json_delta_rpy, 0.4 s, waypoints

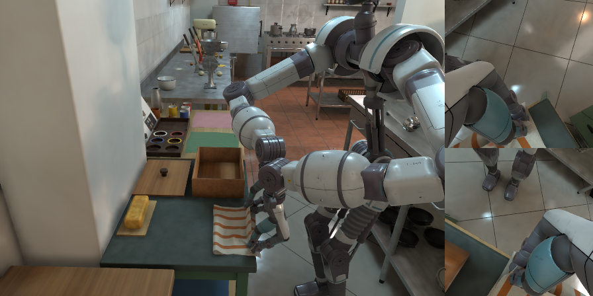R 478 157 24, 61 -11 -79, -77 14 -62, 0, tips 21 43 153, 29 58 153, 7 57 152. L 516 364 22, 61 -11 -78, 77 -13 62, 0, tips 19 -45 154, 31 -58 153, 6 -57 153. Camera 755 1120 727, -15 -89 -43, -99 16 2

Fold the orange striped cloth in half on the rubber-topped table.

{"right": {"position": {"x": 3.4, "y": -2.0, "z": 15.7}, "rotation": {"roll": -0.8, "pitch": -5.0, "yaw": 0.0}, "grip": 0.37, "thumb": {"thumb_x": 0.3, "thumb_y": -25.5, "thumb_z": -0.2}, "index": {"index_x": 0.9, "index_y": 35.6, "index_z": 2.1}, "middle": {"middle_x": -1.2, "middle_y": 42.3, "middle_z": 2.2}}, "left": {"position": {"x": 3.3, "y": -0.8, "z": 17.4}, "rotation": {"roll": -1.3, "pitch": -5.1, "yaw": 0.0}, "grip": 0.37, "thumb": {"thumb_x": 2.0, "thumb_y": 27.9, "thumb_z": -0.1}, "index": {"index_x": -1.5, "index_y": -36.7, "index_z": 3.1}, "middle": {"middle_x": -0.9, "middle_y": -41.6, "middle_z": 1.9}}}
